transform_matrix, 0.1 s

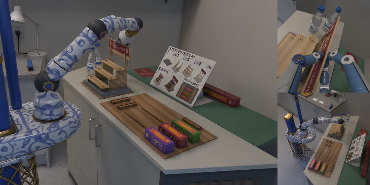R 610 290 284, -1 77 -64, 100 1 -1, 0, tips 0 -8 146, 5 5 144, -5 5 144. Base. Camera -245 -1164 675, 53 75 -39, 83 -56 6
matrix: 0.001 1.000 -0.008 0.610 0.639 0.005 0.769 0.290 0.769 -0.006 -0.639 0.284; gripper: 0.000; thumb: 0.000 -0.008 0.146; index: 0.005 0.005 0.144; middle: -0.005 0.005 0.144
base: 0.000 0.000 0.000

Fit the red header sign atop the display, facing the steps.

matrix: 0.001 1.000 -0.008 0.610 0.639 0.005 0.769 0.290 0.769 -0.006 -0.639 0.280; gripper: 0.034; thumb: 0.000 0.020 0.125; index: -0.024 -0.014 0.115; middle: 0.024 -0.014 0.115
